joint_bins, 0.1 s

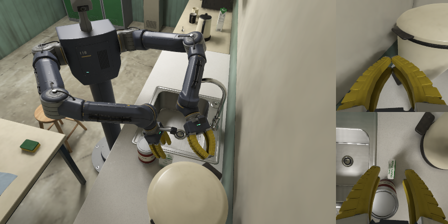R joints 97 3 -100 69 -108 73 2, 717 135 1065, 26 28 -92, 71 -70 -1, 60. L joints 110 32 -120 80 -151 38 74, 903 225 1218, 92 -11 -38, -12 -99 0, 0. Camera 1158 -120 1897, -58 34 -74, 46 89 5

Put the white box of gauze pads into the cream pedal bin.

127 128 127 128 127 127 129 137 128 128 128 128 128 128 128 0
